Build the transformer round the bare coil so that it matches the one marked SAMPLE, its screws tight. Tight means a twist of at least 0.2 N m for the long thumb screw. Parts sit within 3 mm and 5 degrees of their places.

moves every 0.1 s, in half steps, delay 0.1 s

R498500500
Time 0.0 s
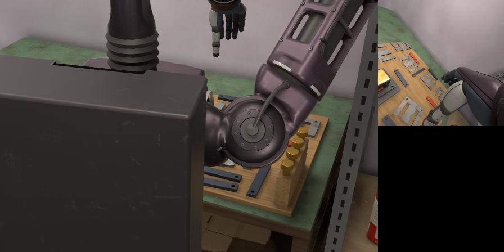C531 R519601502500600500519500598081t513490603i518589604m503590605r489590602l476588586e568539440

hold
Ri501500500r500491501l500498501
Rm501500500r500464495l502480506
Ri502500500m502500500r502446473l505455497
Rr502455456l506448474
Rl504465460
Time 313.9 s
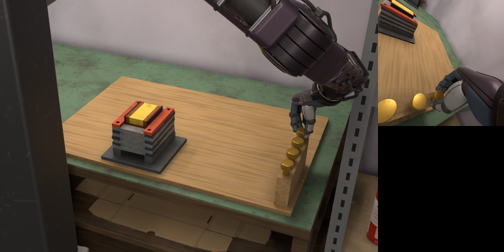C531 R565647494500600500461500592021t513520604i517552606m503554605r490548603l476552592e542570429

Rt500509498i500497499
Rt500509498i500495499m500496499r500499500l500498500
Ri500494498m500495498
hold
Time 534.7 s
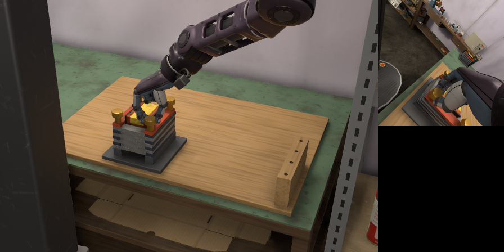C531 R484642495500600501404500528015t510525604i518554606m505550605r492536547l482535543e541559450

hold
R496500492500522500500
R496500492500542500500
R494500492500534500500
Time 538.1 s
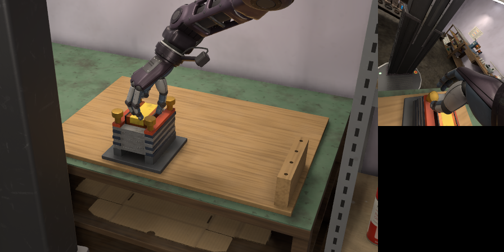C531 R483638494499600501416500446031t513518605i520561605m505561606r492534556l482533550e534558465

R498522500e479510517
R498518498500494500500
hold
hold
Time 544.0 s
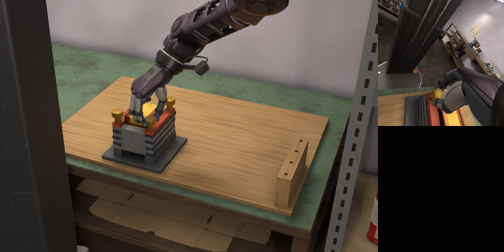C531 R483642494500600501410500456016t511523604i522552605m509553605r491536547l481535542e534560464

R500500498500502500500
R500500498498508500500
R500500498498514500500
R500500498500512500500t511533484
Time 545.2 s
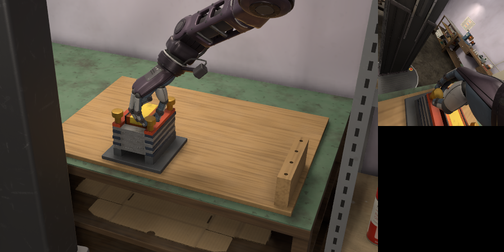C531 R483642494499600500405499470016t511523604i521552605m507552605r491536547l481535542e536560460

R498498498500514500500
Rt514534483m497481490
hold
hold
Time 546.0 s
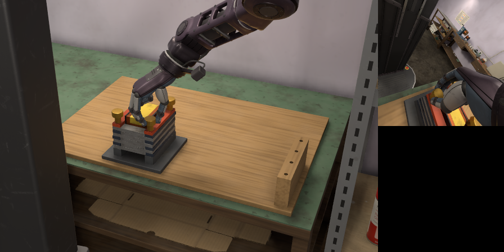C531 R483642494499600501402499479016t516523604i521552605m507553605r491536547l481535542e537560459

R498498498t507526490i497488496m497485493
R498496498500502498500t502509498i499496499m499495498
R500494504t491492502i501503500m501502500
R506494506t490479506i502508501m502506501
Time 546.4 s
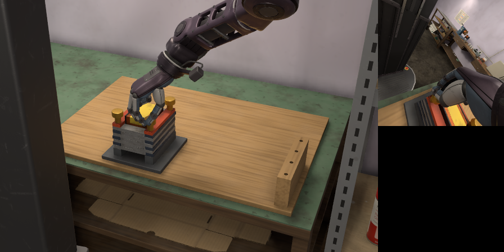C531 R482641493500600500402500480000t525539599i520548604m506551604r491536547l481535542e537559458

R506494508t492478505i501509501m502508501
R503494510t490473504i500511501m500511500r500498502l500499503
R498488506t489481501i499509501m500510500r500498505
R496480502t494494501m498506500r500499504l501498505
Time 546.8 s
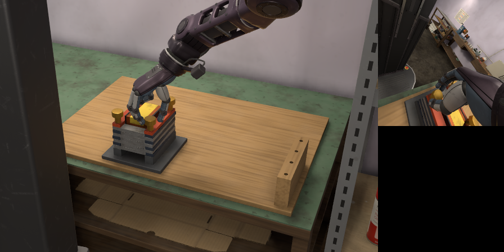C531 R483640494500600500402500480037t515512604i521561605m508562605r491534549l481534544e538558458

R496478500t498502500i499503500m498502500r500500503l501499502e510484503
R498480498t501506500r500500502e510484503
R500488498l500500501
R498494500t500502500r500500502
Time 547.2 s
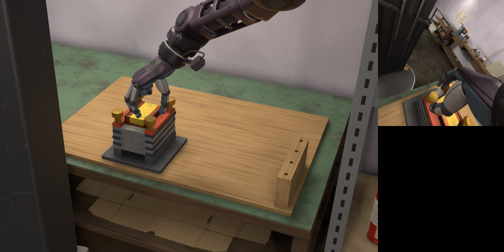C531 R483636494500600501402500480037t513514604i520563605m506564605r491534552l482533547e539556459

hold
Rr500500502l500500501
Rl500500501
Rl500500501
R502498506500498500500r500500501l501500501
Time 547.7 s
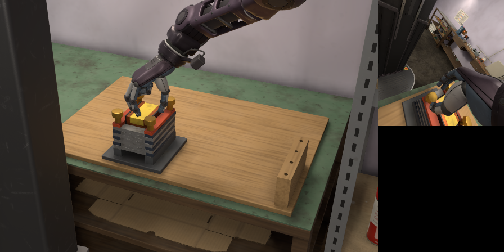C531 R483636494500600501402500480036t513515604i520563605m506564605r491534555l481533549e540556459

R505494518500492500500
R514492537500482500500l501500501
R523492559500470500500
R528494576500464500500
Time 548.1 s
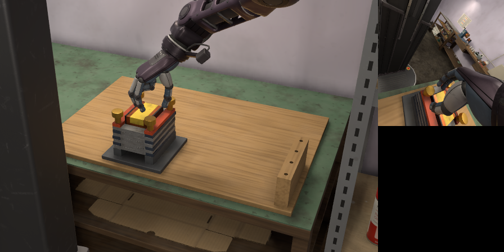C531 R486635500500600501404500471036t513515604i520564605m506564605r491534555l482533549e538556461

R529500580500462498500
R524504569500466498500
R517506549500476498500
R510506527500486498500
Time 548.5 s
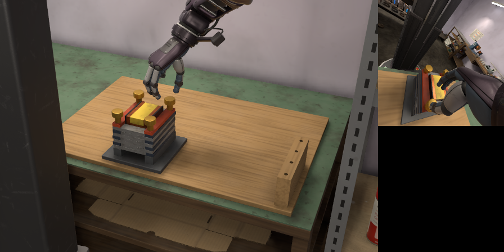C531 R492635516499600500416499446036t513515604i520564605m506564605r491534555l482533550e524557477

R503504510
hold
hold
hold
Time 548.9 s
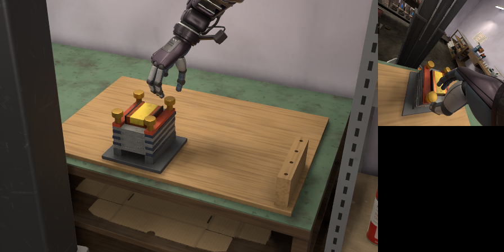C531 R493636518500600500417500444036t513515604i520564605m506564605r491534555l482533550e521557479

hold
hold
R498498498
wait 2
R498504498
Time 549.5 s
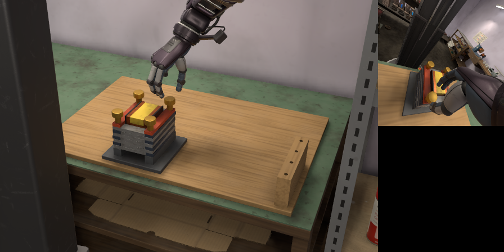C531 R493636517500600500417500444036t513515604i520564605m506564605r491534555l482533550e521557479

R498512498t500507499i499497500m500497500
R496520498t500503500i500498500
R496524500t501509498i499496499m500496499r500500499
R498520500t500499500i500501500m499500500r500499500
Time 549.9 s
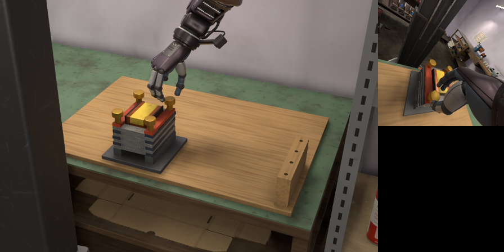C531 R493639517500600500417500444030t513519604i520561605m506562605r491534555l482533550e519558479

R498514498i500500501m500500501
Ri500501501
R498502498502498500500t500498501
hold
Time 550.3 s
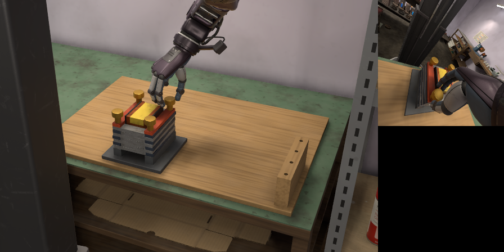C531 R493642517500600500417500444031t513518604i520561606m505561606r492533555l482533550e516560479

hold
Rt500505500i500494500m500494500
hold
Rt500505500i500494500m500494500
Rt500505500i500494500m500494500
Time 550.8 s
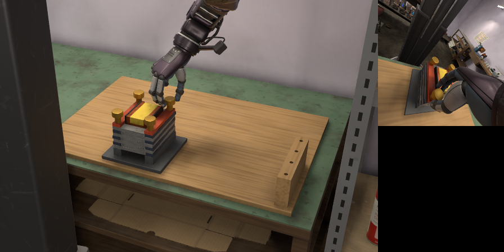C531 R493642517500600501417500444023t513521605i520556606m505556606r492533555l482533550e516560479

Rt500499500i500494500m500494500
Rt500502499i500498499m500498499
Rt501515495i499493497m499493496r500501499l500500499
Rt503530489i498488495m499488493r500500498l500500498
Rt504536483i498483493m499483491r500500497
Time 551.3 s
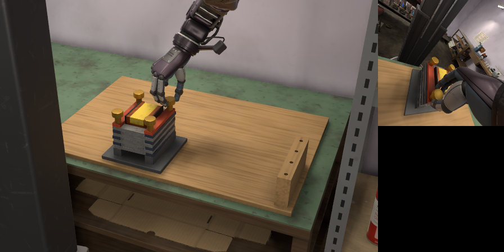C531 R493642517500600501417500444018t513522604i520553605m505553605r492534555l482533549e516560479

Rl501500498
Ri497482493m499482491r500500498l501500498
Rr500500498
R496498498r500500498l500500498
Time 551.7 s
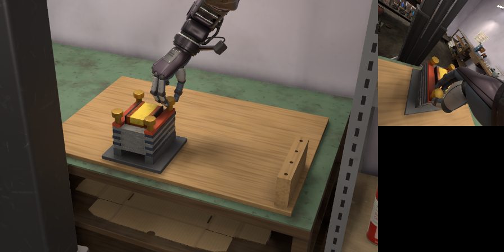C531 R493642517500600501417500444016t513524604i521553605m504553605r492533552l483533547e516560479

R496498498500502500500
R496498498500508500500i497481492r500500498l500500498
R496498498500516500500
R496498500500518500500
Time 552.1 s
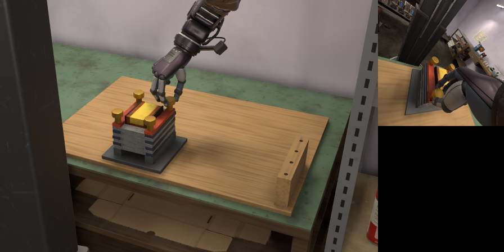C531 R493642517500600500416500446015t512524604i520553605m502551605r492533550l482533545e517560479

R496498500500520500500r500501498l500501499e517496491
R496498500500520500500
R496498500500518500500
R496498500500512500500
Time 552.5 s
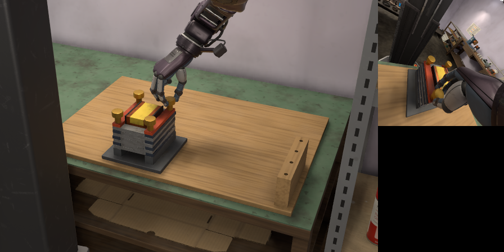C531 R493642517500600500409500459015t510524604i521552605m502552605r492534548l482534544e521560476

hold
hold
R496498500502508500500
R496498500502514500500
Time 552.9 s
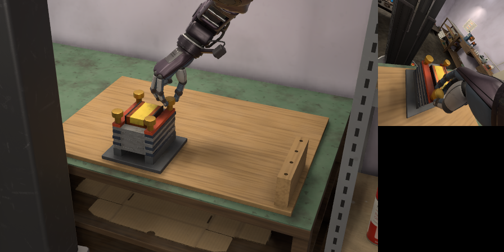C531 R493642517500600500407500463015t510525604i521552605m501551605r492534548l482534544e521560476

R496498500500512500500t508534483r500501499l500501499
hold
hold
R496498500500508500500
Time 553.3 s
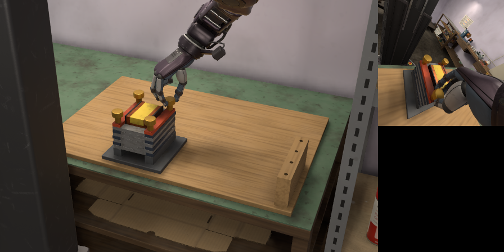C531 R493642517499600500405499469014t508525604i521552605m501551605r492535547l482535543e523560474

R496498500500514500500t510534483i496481491r499501500
R496498500502512500500
hold
Rt511534483i493481491
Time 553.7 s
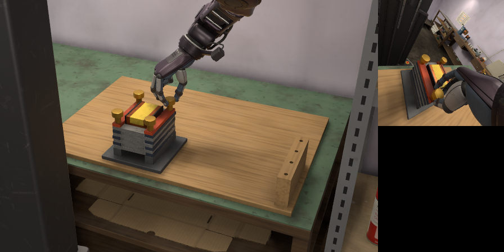C531 R493642517499600501403499476013t509525604i525550604m502551604r491536547l482535543e525560473

Ri492480490
hold
R496498500500508500500t512534483i498480492
R496498500500514500500
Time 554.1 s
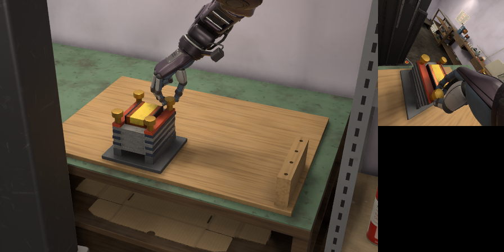C531 R493642517499600501403499476015t508524604i518552605m501550604r491536547l482535543e525560472

R496498500500512500500
R498498498i502481493m503486493
hold
Rt508535482m502490495
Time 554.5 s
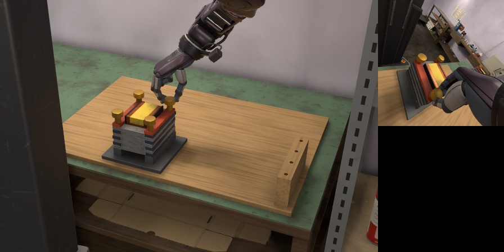C531 R492642519499600501402499482015t513524604i515554605m505549604r491536547l482535543e526560472

Rt504527489i501485494m499493496
R501498486t500510498i500495499m499497499
R501496486t499499500i499501500m499501500
R499494488t500497500i499503500m500503500
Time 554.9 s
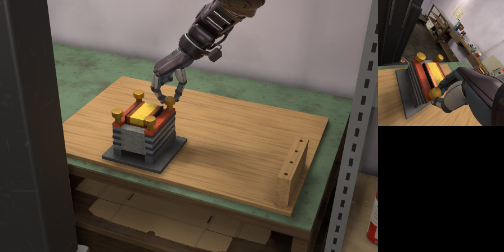C531 R492642519499600501401499483015t513524604i517554606m505549604r491536547l482535543e526560471

Rt500496500i499505500m500505500
R500494494t501491499i500512499m500514500r500500503l500499503
R500494498i501507500m500515500r500499503
R498488500500500498500t500496500m500511500r500498506l501498505
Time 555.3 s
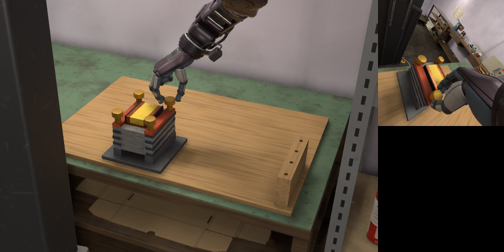C531 R493640517499600501402499483032t513516604i516562605m505559605r491535549l482535544e527560471

R498482500i503500500m500503500l500500503
R498478500t500502501i503499500m500498501r500500503
R498478498m500498500r500500502l500500501
R498486498t500501500l500500501
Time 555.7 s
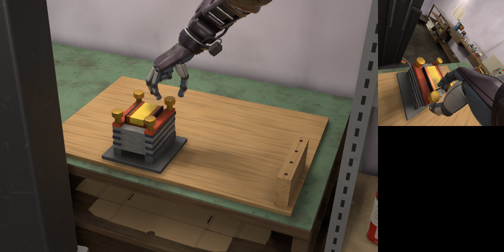C531 R493637517500600501402500483038t513514605i519564606m505565605r491534553l481534548e530558470

Rr500500502
hold
Rl501500501
R498500500500498500500i500499500l501499501
R498500500500488500500t500507499i500496499m500498500
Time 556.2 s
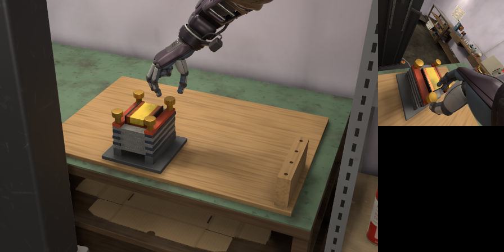C531 R493636517500600501402500483036t513515605i520563606m505564605r491534555l482534549e530557470

R496500500500474500500t500503500i500498500m500497500e483496523
R496504500500458500500t500508499i500496500m500496500r500500499
R496508502498450500500t500499500i500501500m500501500r501500500
R496516502498456500500m500500501
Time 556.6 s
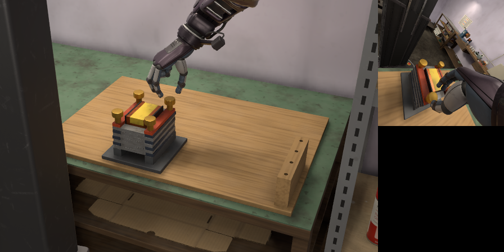C531 R493637517499600501408499461028t513520604i520560605m505561605r491534555l482533550e524558476

R496522500500470500500i500501500
R498520498500486498500m500499500
R498514498r499500500
R498508498
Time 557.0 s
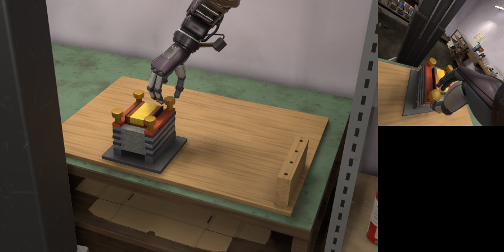C531 R492641518499600500417499444031t513518604i520561605m505561605r492534556l482533550e516560480

hold
hold
hold
Rt500504500i500495500m500495500
hold
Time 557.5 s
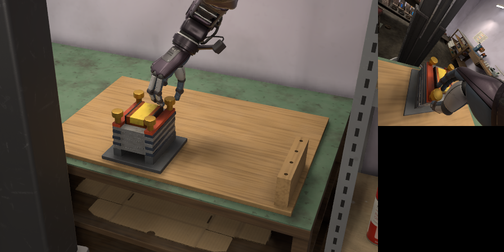C531 R492642518500600500417500444030t513518604i520561605m505561605r491534556l482533550e516560480

Ri500495500
Rt500499500i500495500m500495500
Ri500495500m500495500
Ri500495500m500495500
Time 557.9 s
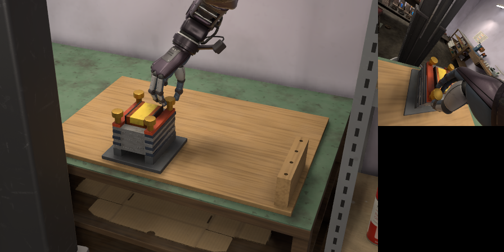C531 R492642518500600500417500444022t513520604i520555606m505555605r491534556l482533550e516560480

Ri500500499m500495500
Rm500495500
Rt500507499i499495499m500497499
Rt502520495i498488497m500492495r500500498l500500499
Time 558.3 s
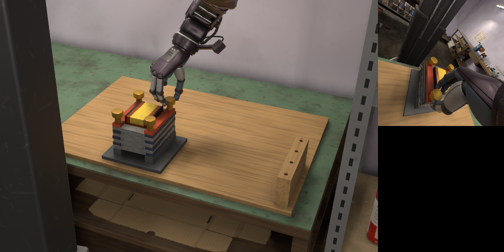C531 R492642517500600500417500444021t513519604i520554605m505551606r491534556l482533550e516560480

Rt503531489i498482494m499486492l500500498
Rt504531487i498482493m499485492r500500497l501500498
Rt504531486i497481492l501501498
Rt504528488i496483493m500487493r500500498l501501498
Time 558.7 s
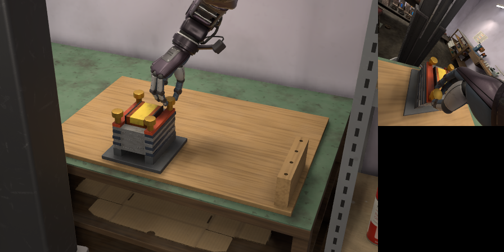C531 R492642518500600500417500444015t512523604i522552605m504549605r491534553l482533548e516560480

Rt504530486i495481492m501486492r500500498
Rt504525490i496483493m501488494r500500498l500500498
Rt504527489i496482493r500500498l500500498
R502500496500504500500t503532485i496480491m498486492r500500498
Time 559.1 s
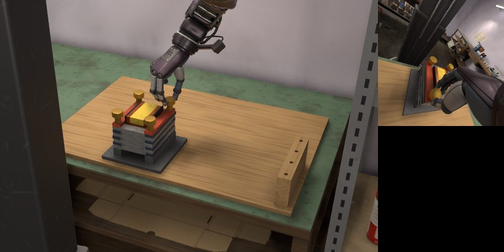C531 R492642518499600500417499444016t513522604i521552606m505549605r492534551l482534545e516560480

R500500498500510500500t503529487i496481492m500487493r500501498l500500498
R498500498500512500500t504530487i494481492m501487493r500501498
Rt505531485i491481491l500501499
Rt504531486r500501498l500501499
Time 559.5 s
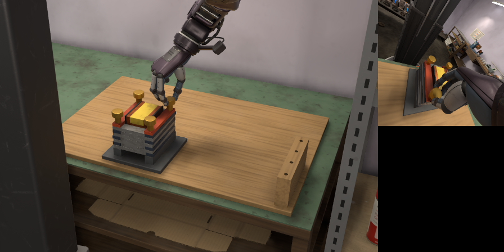C531 R492642518499600500413499450014t513524604i525552606m505548604r492535548l482534543e517560479

Ri492478490
hold
R500498494t501517495i501487496m500494497
R502496494t499500500i501500500m499500500r500500501
R502494494t500498500i500502500m500502500
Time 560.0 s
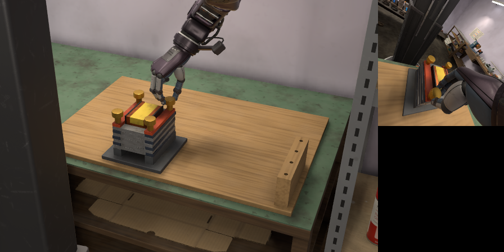C531 R492642518499600500413499450015t514523604i519553606m505548604r492535547l482535543e517560479

R500494494500500498500t500496500i499504500m500505500
R500494496t500491500i499510499m500513500r500500502l500499502
R498494498t500491500i500510499m500515500r500498503l500499503
R498490500t499495500i501506499r500499505l501498503
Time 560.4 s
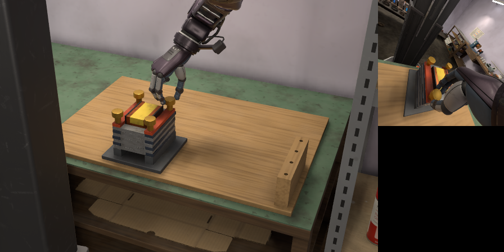C531 R492641518500600500413500450025t513518604i518558606m505554605r492535548l482535543e519560478

R496482500t499500500i502501500m501505500l501499504
R496478498m501500500r500500503l500500503
R498478498l500500503
R498482498r500500502
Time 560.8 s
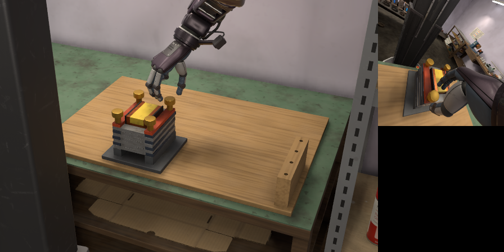C531 R492637518500600500413500450037t512514604i520564605m506565605r492534553l482533548e522558478

hold
Rl500500501
Rr500500501
hold
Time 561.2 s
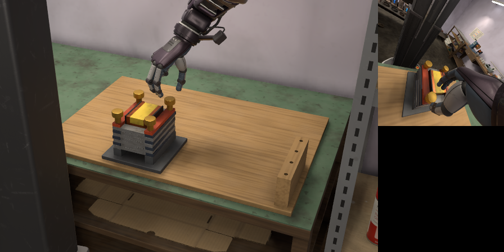C531 R492636518500600500413500450037t512514604i520563605m506564605r492534555l482533550e523557477

R498502498500498500500t500503500i500498500
R498508498500494500500t501512498i499494499m499495499r500500499l501500499
R498516500500492500500t500504500i500498500m500499500r499500500l501500500
R498522500500492500500t501513498i499493499m500493499r500500498l500500499
R498524498500492500500t500496501i501502500m500500501r500500501l500500501
